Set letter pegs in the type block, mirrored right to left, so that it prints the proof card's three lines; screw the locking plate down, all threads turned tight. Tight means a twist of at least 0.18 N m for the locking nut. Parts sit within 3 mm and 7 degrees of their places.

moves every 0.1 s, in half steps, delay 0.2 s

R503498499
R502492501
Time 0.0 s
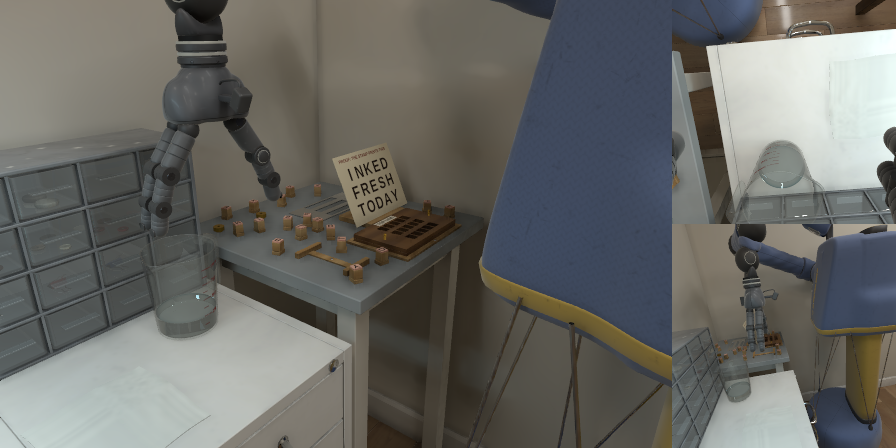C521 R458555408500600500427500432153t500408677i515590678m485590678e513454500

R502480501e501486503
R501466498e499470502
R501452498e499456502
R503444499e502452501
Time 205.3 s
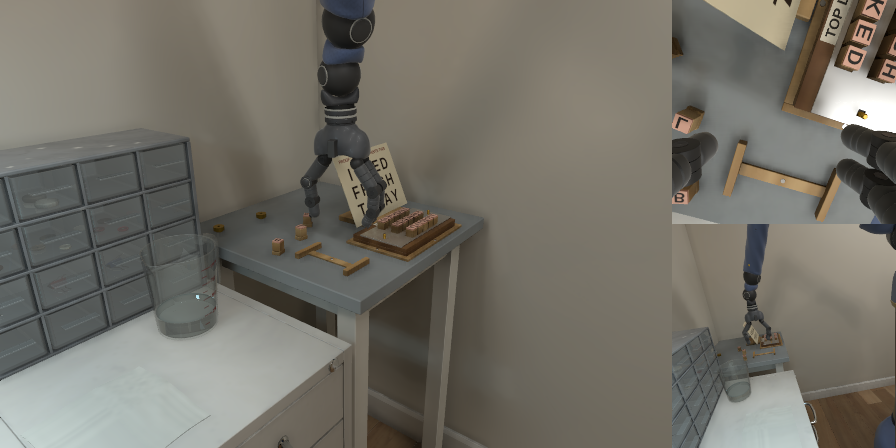C521 R497586481502600500593498464092t500438677i515551678m485552678e504406417

R442502514500468500500t500509500i500487483m500487483
R444502518500468500500t500509499i500489487m500489487
R448500522501468502500t500511491i500490492m500490492
R450502526499468503500t500512487i500491498m500490498
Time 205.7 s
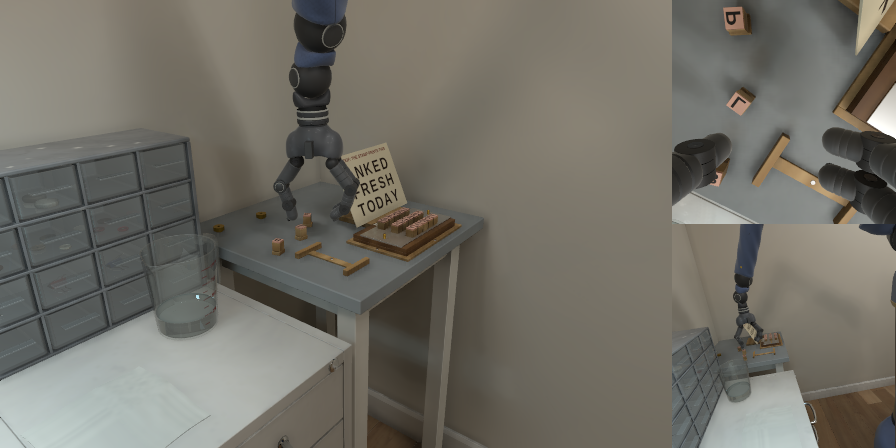C521 R486587484502600500599498485066t500448677i515535664m485536664e499409416

R451500530499468503500t500512484i500494499m500494499
R454502535498466501500t500511490i500496500m500496500
R456502539500466500500t500509495
R461502543501468502500t500507499
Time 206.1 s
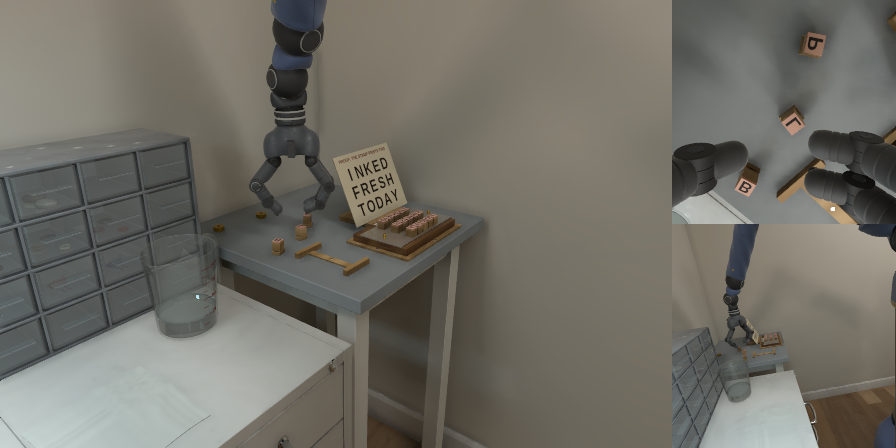C521 R474588490501600500600499509040t500464661i515526660m485526660e495414416

R462500544501468502500t500505500
R467500548501468502500
R469500551499470503500t500502500
R469502551499470503500
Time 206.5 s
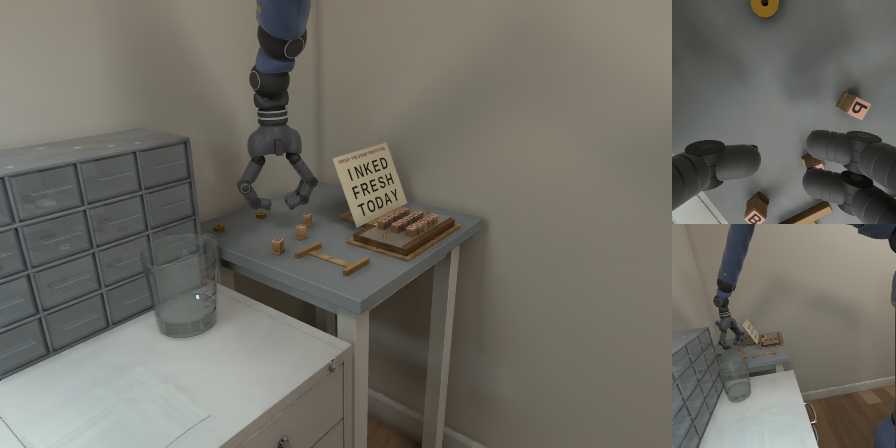C521 R466589500501600500594499533030t500472659i515525660m485525660e492422418

R470504553501472502500
R470504553501474502500
R474506551501476502500
R476510547501478502500
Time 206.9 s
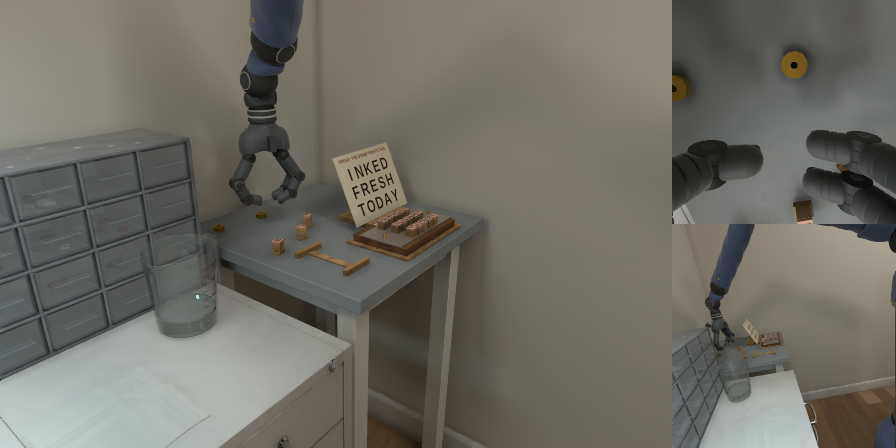C521 R458591511501600500585500553029t500474659i515525660m485525660e491431423

R479512540501484502500
R483514533501488502500
R488516525501490502500
R491518515501494502500
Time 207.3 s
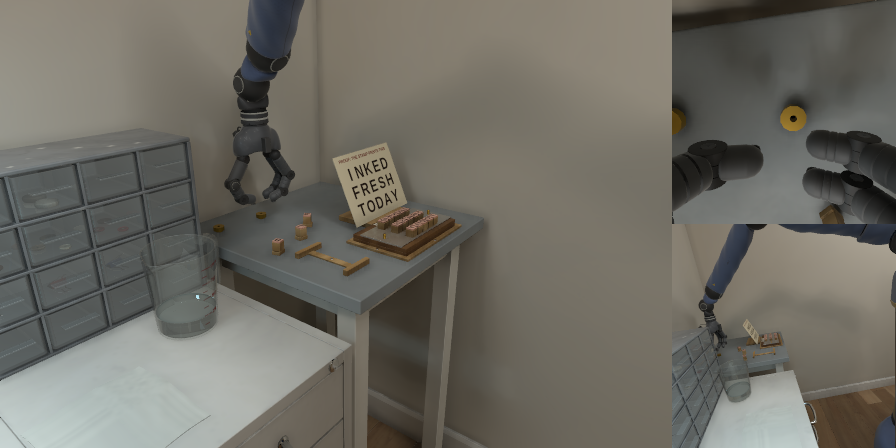C521 R453594521500600500576500564029t500474659i515525660m485525660e492442428

R497518509
R499512503
hold
R502498496
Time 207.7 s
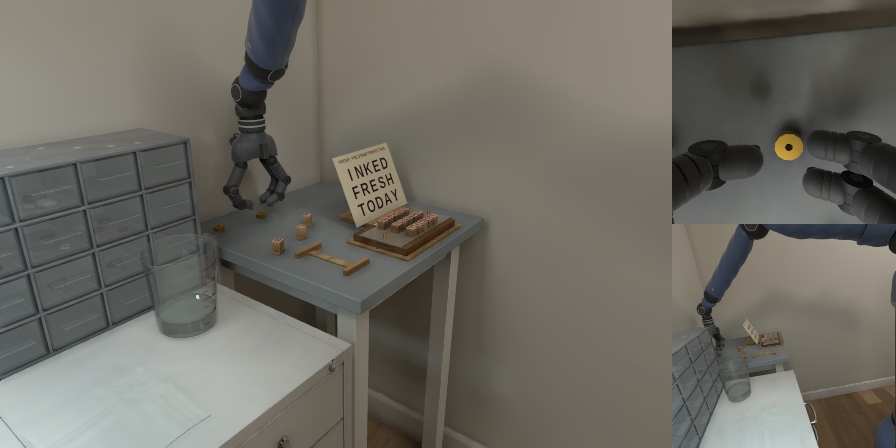C521 R451598525500600500574500567029t500474659i515525660m485525660e493450431

R501496497500498500500
hold
hold
hold
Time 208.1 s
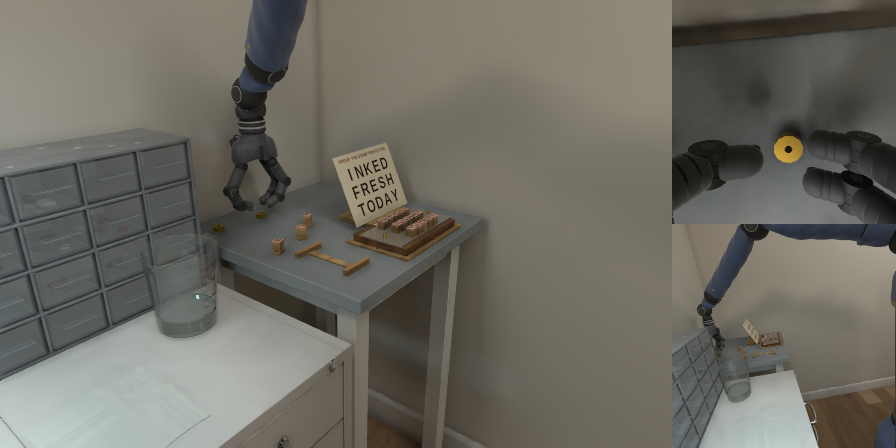C521 R451598525500600500573500568029t500474659i515525660m485525660e493450431

hold
R502496496
R501496494
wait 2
R503496498
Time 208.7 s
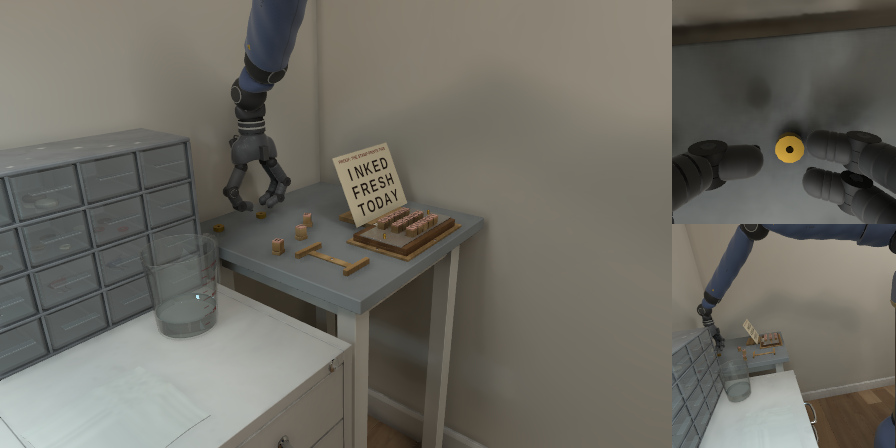C521 R451599525500600500573500568029t500474659i515525660m485525660e493450431

hold
R505502497
R507512496
R508518497
R506520498
R503518498
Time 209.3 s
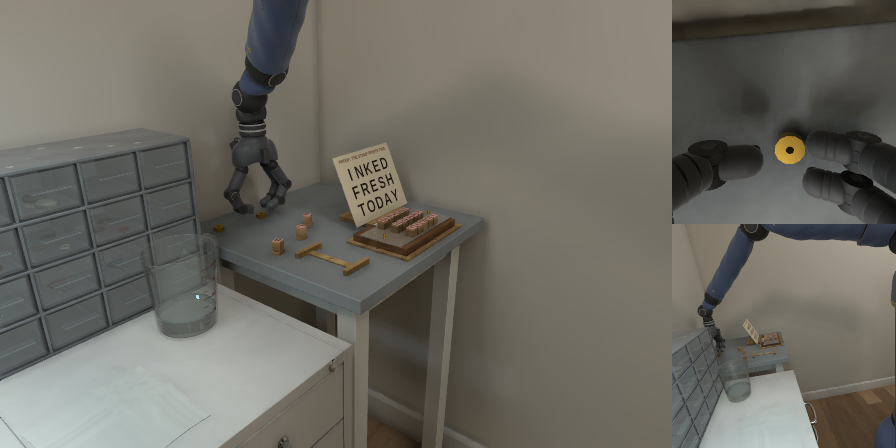C521 R451601524500600500573500568029t500474659i515525660m485525660e493451431

R501516497
R502506499
hold
R503498498
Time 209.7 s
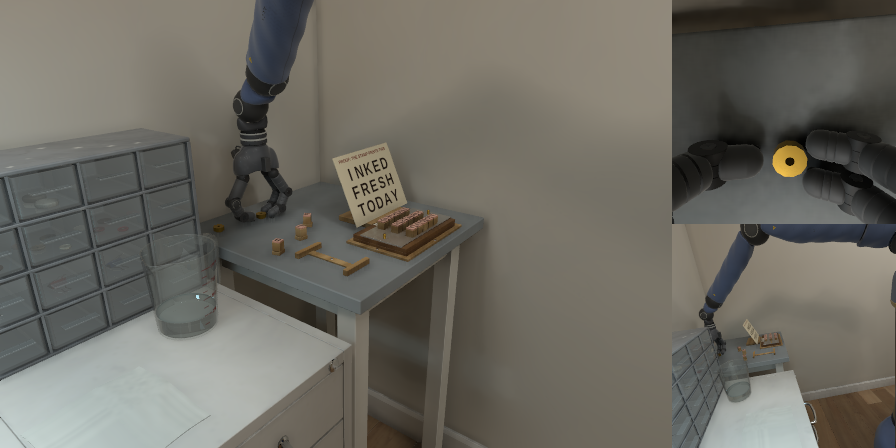C521 R451605524500600500574500568029t500474658i515525660m485525660e493455432

hold
Rt500503500i500497500m500497500
Rt500510500i500490500m500490500
Rt500501500i500499500m500499500
Rt500502499i500498499m500498499
Rt500503498i500497498m500497498
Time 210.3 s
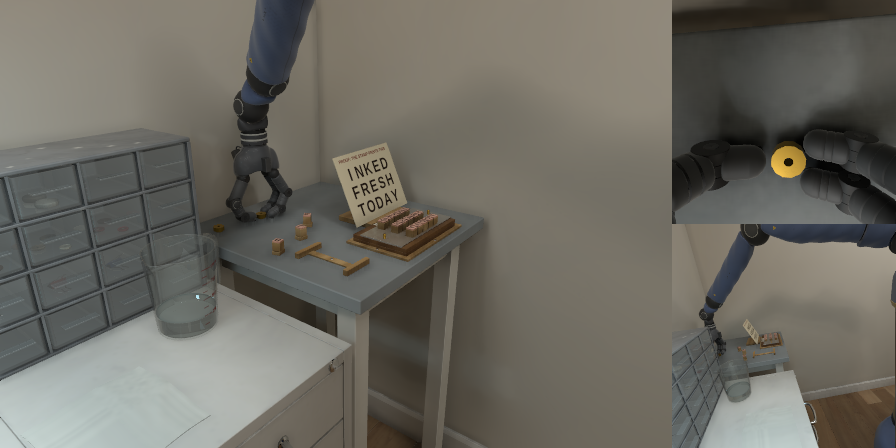C521 R452605524500600500573500568018t500480658i515519660m485519660e493455432

R502492496
R504484495
R510468482501504502500t500503500i500497500m500497500
R521456462500508500500e488464482
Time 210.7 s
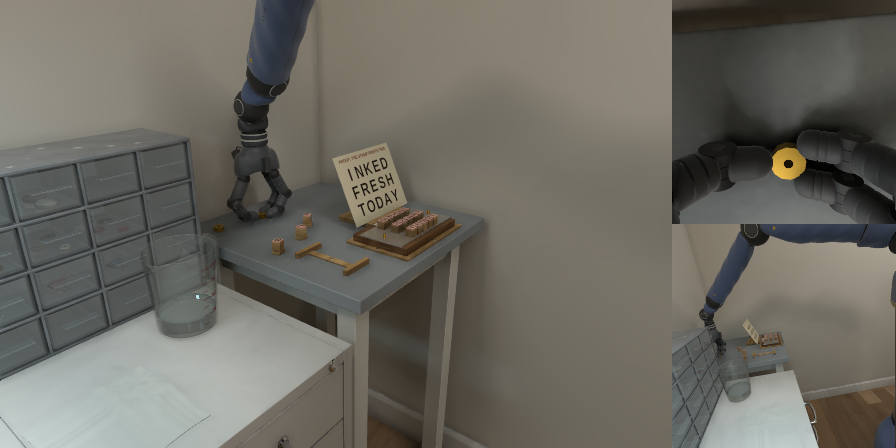C521 R452605524500600500574500568015t500481657i515518659m485518659e493455432

R535454429500518500500t500503499
R552464401500532500500t500504499i500497499m500496499
R564472386500544500500
R571480386499550498500i500496499
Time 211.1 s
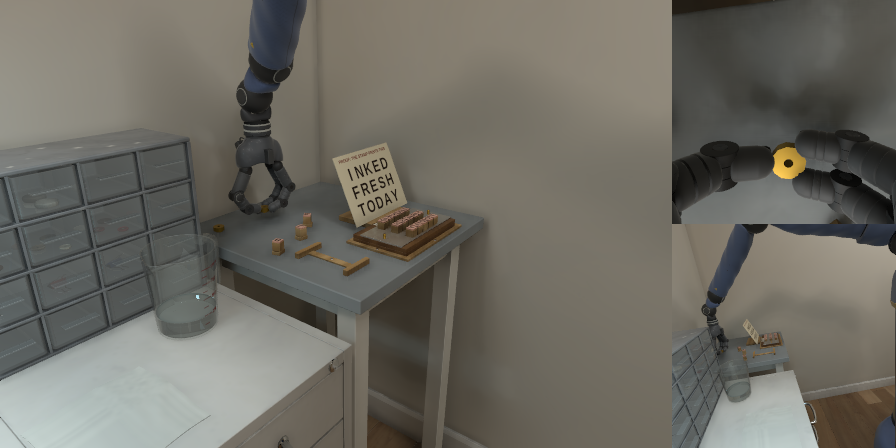C521 R456598517500600500578500562013t500482658i515517659m485517660e490442426

R582484396497556499500t500504498m500496498e513436477
R594484409497560499500
R608484428499560498500
R618482443499560498500
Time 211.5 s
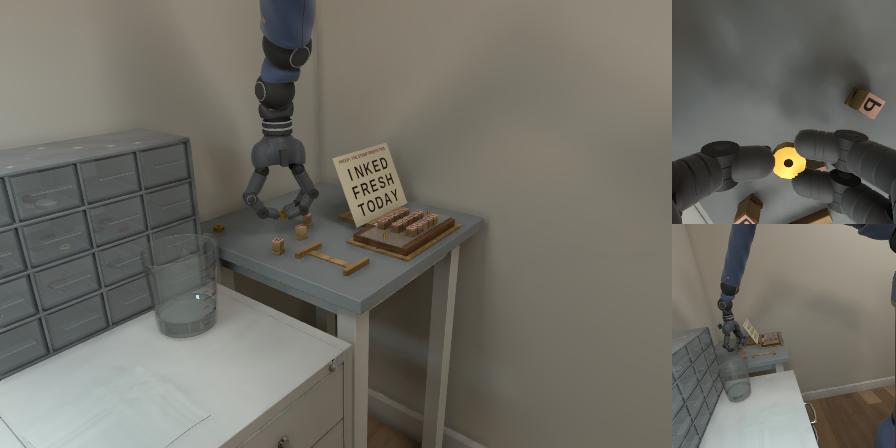C521 R470594493499600501595501531012t500482658i515516660m485517660e491422417

R626484462499556498500
R633486477499554498500e543486522
R627496486497546499500e536500526
R612506488497534499500
